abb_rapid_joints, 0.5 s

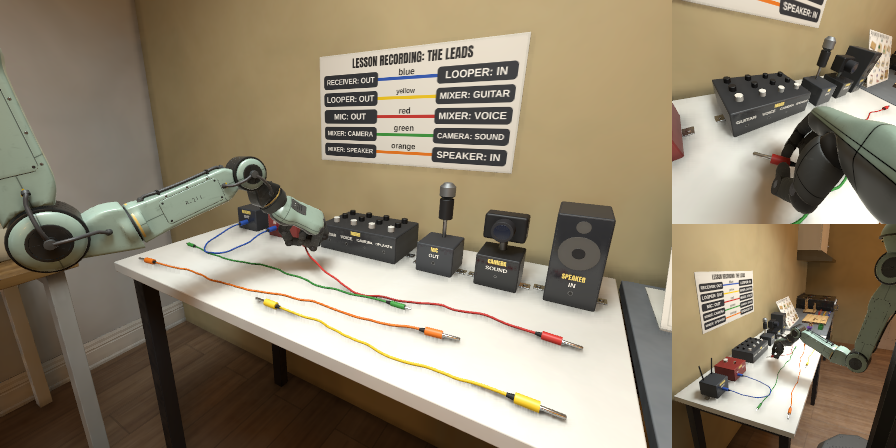R joints 32 3 104 -5 -66 45, 556 -276 52, 36 19 -92, 37 -93 -4, 2, tips 22 39 129, 25 66 130, 8 54 76, -13 52 68. Torso joints 667. Base. Camera -220 -632 375, 90 32 -30, 33 -94 -1
MoveAbsJ [32.5,2.6,104.4,-4.7,-66.5,44.6], vmax, fine, tool0;
g_MoveTo 1.5;
Set_thumb [22.2,39.3,128.5];
Set_index [24.7,66.3,130.0];
Set_middle [8.1,53.6,75.8];
Set_ring [-13.4,51.8,67.8];
Set_torso [666.6];
Set_base [0.0,0.0,0.0];

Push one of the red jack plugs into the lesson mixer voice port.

MoveAbsJ [26.8,8.5,97.7,-21.7,-73.9,70.8], vmax, fine, tool0;
g_MoveTo 0.0;
Set_thumb [23.5,53.5,121.3];
Set_index [27.6,53.8,122.7];
Set_middle [8.1,52.9,76.3];
Set_ring [-13.4,51.4,67.7];
Set_base [0.1,0.0,0.0];
